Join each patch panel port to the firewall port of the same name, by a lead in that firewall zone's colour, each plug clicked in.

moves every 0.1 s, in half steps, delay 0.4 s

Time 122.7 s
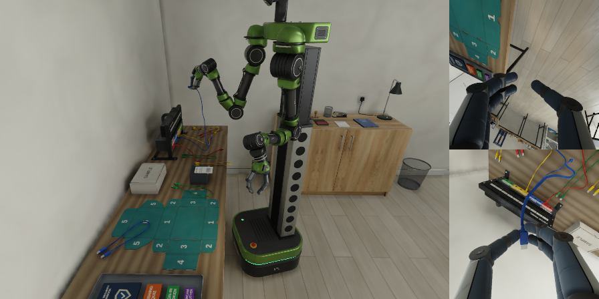C528 R444608686454585527539546420007t500486644i512509646m488511646e520643658 L537684489476588459593533516022t500520646i512481647m488481647e593643571

R571496621479502513500
R583490609475502510500
R594486598471502510500
R603482583471502508500
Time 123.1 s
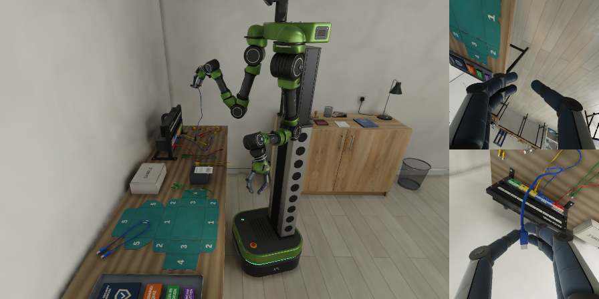C528 R446611709448583521534543416007t500486644i512509646m488511646e526644666 L537684489476588459593533516022t500520646i512481647m488481647e593643571

R608480569469502508500
R607478555469502508500
R604480543469502510500
R594480534471502508500
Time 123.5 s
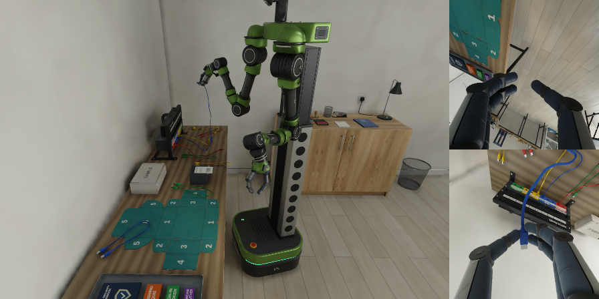C528 R457610727442581510531534411007t500486644i512509646m488511646e529643675 L537684489476588459593533516022t500520646i512481647m488481647e593643571

R584484529473502508500
R571486524476502506500
R559490520478502507500
R547492515482502505500
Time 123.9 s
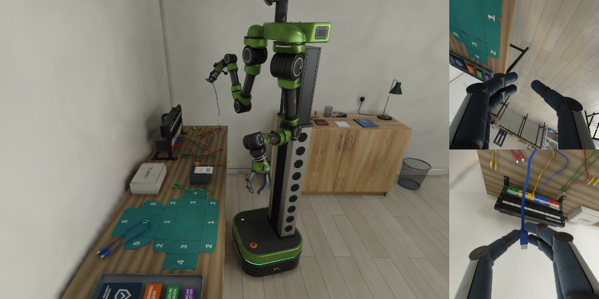C528 R474607737438579497529519406007t500486644i512509646m488511646e533642685 L537684489476588459593533516022t500520646i512481647m488481647e593643571

R537494510486502505500
R527498510490502505500
R517498509492502505500
R512498507
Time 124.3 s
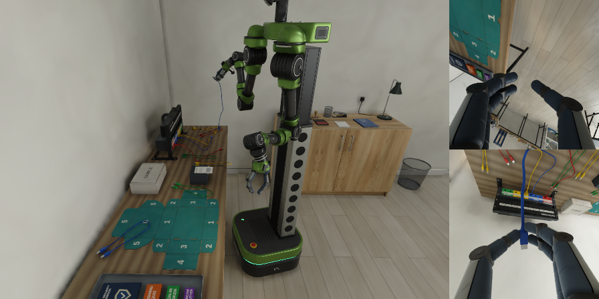C528 R486605741435575487527507404007t500486644i512509646m488511646e538640692 L537684489476588459593533516022t500520646i512481647m488481647e593643571

R506498504
hold
hold
hold
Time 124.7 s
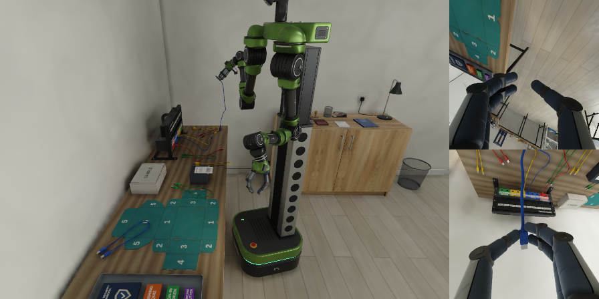C528 R490604743432571483526501403007t500486644i512509646m488511646e541639694 L537684489476588459593533516022t500520646i512481647m488481647e593643571

hold
hold
R502498496
R502498494
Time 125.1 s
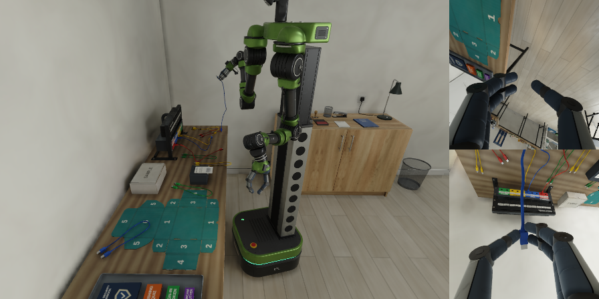C528 R491604744432571482525500403007t500486644i512509646m488511646e541639694 L537684489476588459593533516022t500520646i512481647m488481647e593643571

hold
hold
hold
R500498498
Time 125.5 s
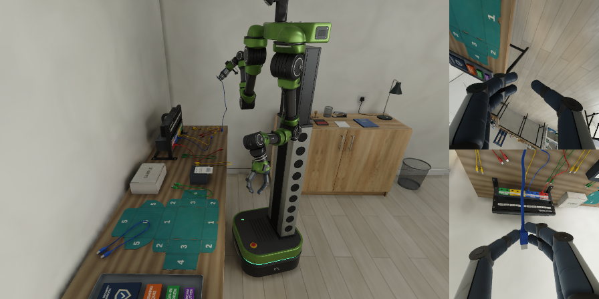C528 R491604743432571482525500403007t500486644i512509646m488511646e541639694 L537684489476588459593533516022t500520646i512481647m488481647e593643571

hold
hold
R502498498 B501503500
B503513501
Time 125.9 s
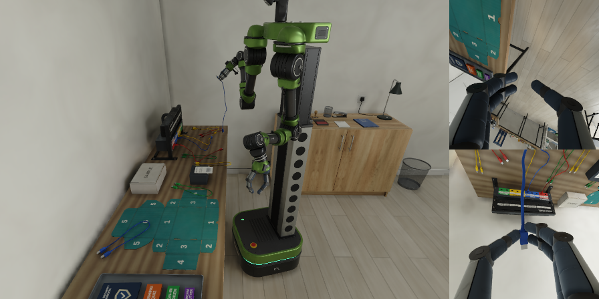C528 R491604743432571482525500403007t500486644i512509646m488511646e541639694 L537684489476588459593533516022t500520646i512481647m488481647e593643571

B507529501
B511542502
B512547502
B511542502
